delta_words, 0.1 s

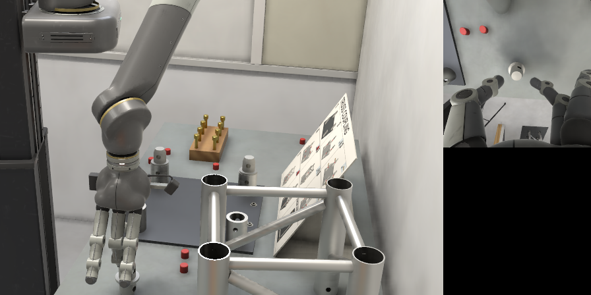R -161 661 994, 0 100 0, -11 0 -99, 54, tips 0 -39 176, 30 122 159, 0 38 178, -30 122 159. Base. Camera 775, 2 41 91, 100 -4 0

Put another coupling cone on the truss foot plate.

R down 12 cw 2t500500500i500503497m500500500r500503497 B500500500
